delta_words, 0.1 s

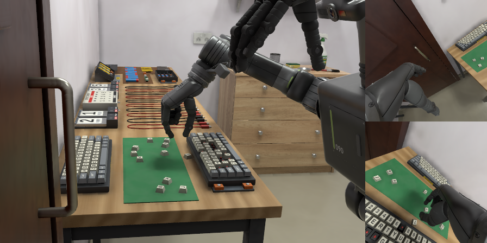R 1 309 929, 5 100 1, -97 5 -23, 12, tips 15 28 124, 15 65 125, 6 44 75, -10 40 66, -21 39 60. L 133 67 523, 0 100 0, 99 0 16, 96, tips 15 12 123, 21 -106 124, 4 -106 125, -13 -107 122, -28 -104 102. Base. Camera 387, 1 29 96, 100 -4 0

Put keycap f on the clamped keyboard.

R left 61 down 10 away 11 tipnear 1 ccw 3 tipleft 2 open 1t500500500i500500500m500500500r500500499l500500500 L right 0 B500500500
